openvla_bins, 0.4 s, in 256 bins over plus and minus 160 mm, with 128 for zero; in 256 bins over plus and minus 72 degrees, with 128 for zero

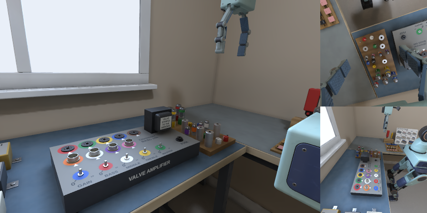R 231 -179 533, -5 97 24, -81 11 -58, 112. Base. Camera 297, 5 -97 -24

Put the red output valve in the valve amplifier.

97 149 200 126 147 133 82 128 128 128
